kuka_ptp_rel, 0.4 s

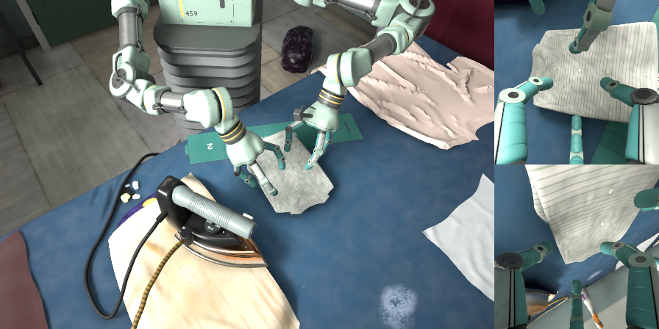R joints 67 -6 -63 71 -146 85 141, 562 213 64, 20 54 -82, 11 82 57, 82, tips 0 -49 147, 42 24 146, -43 25 146. L joints 70 74 -78 123 -126 67 -81, 475 305 60, 43 -29 -86, -43 -90 9, 82, tips 0 49 147, 42 -24 147, -43 -25 146. Torso joints 319. Base. Camera 1056 207 780, -60 -6 -80, -8 100 -1

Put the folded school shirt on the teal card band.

R: GRIP(77.9)
R: SET_thumb({thumb_x 0.0, thumb_y 1.2, thumb_z -0.8})
L: GRIP(64.5)
L: SET_middle({middle_x 1.0, middle_y 1.2, middle_z -0.2})
